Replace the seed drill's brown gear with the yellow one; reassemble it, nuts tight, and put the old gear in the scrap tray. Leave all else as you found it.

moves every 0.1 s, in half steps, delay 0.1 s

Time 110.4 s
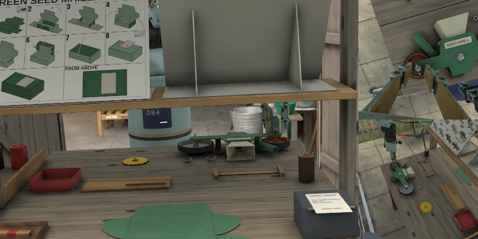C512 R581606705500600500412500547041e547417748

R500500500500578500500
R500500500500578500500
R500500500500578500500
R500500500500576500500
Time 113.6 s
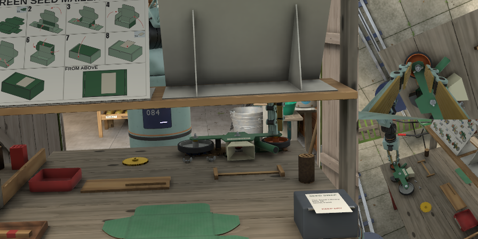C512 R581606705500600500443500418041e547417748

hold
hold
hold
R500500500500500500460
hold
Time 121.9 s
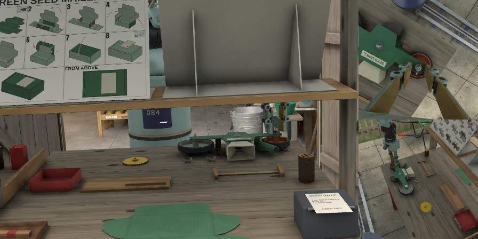C512 R581605705500600500598500522041e547416748

R500500500500578500500
R500500500500578500500
R500500500500578498500
R500500500500578498500
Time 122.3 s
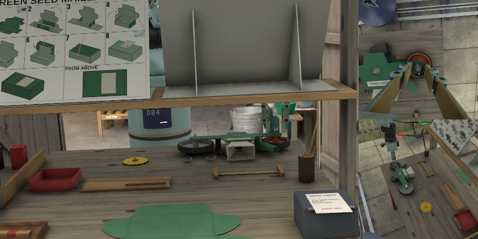C512 R581605705500600500595500470041e547416748

R500500500500578500500
R502500500500578500500
R500500500500576500500
R498500500500576500500
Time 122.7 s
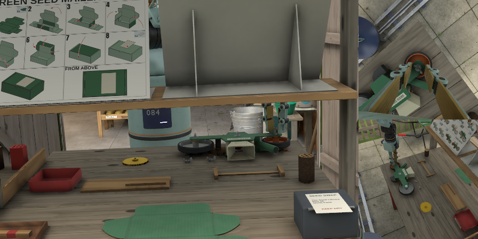C512 R581606705500600500561500421041e547416748

R500500500500578500500
R500500500500578500500
R500500500500578500500
R500500500500578500500
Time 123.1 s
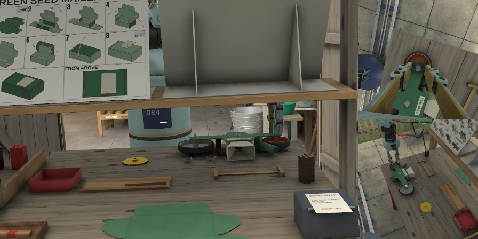C512 R581605705500600500506500400041e547416748

R500500500500578500500
R500500500500578500500
R500500500500568500500
R500500500500536500500
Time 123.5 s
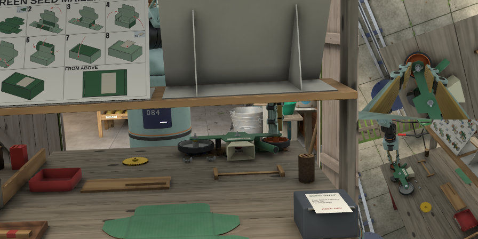C512 R581605705500600500448500415041e547416748

R500500500500510500500
hold
hold
R500502500500498500460
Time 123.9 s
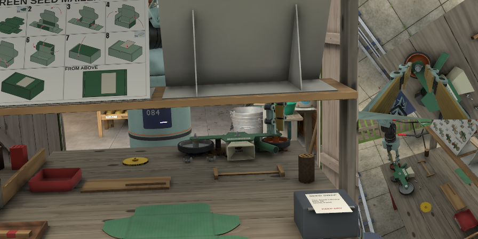C512 R581605705500600500434500425041e547416748

hold
R500500500
hold
hold
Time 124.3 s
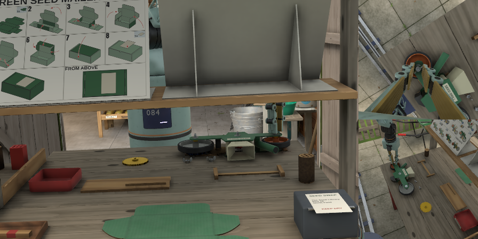C512 R581606706500600500435500424019e547417748

hold
R500500500500490500500
R500500500500460500500
R500500500500430500500
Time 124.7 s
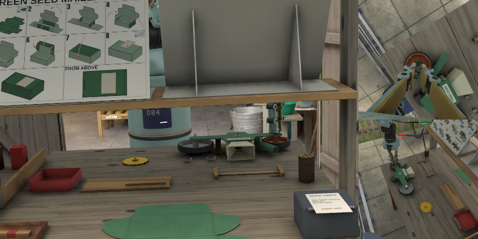C512 R581606706500600500440500420015e547417748

R500500500500420500500
R500500500500420500500
R500500500500420500500
R500500500500420500500
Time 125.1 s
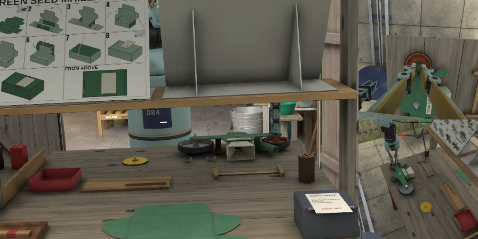C512 R581606705500600500497500400015e547416748

R500500500500420500500
R502500500500420500500
R502500500500418500500
R500500500500418500500
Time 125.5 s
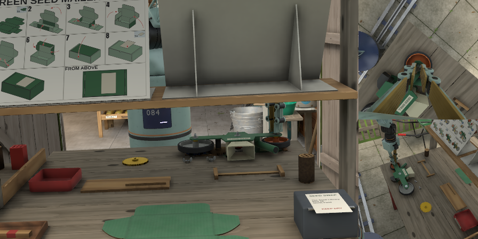C512 R581606705500600500556500417015e547416748

R500500500500420500500
R500500500500420500500
R500500500500420502500
R500500500500420500500
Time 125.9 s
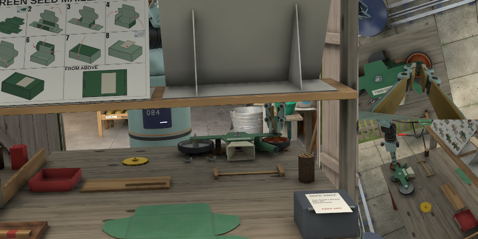C512 R581606705500600500594500466015e546416748

R500500502500420500500
R500500500500420502500
R500500500500418502500
R500500500500418498500
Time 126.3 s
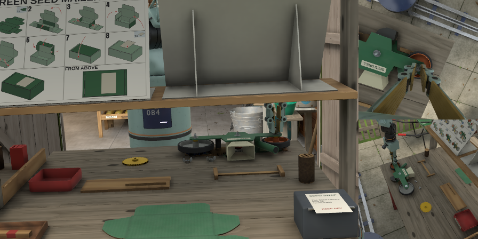C512 R581606705500600500594500534015e547417748

R500500502500420500500
R500500500500418502500
R500500500500420500500
R500500500500420500500
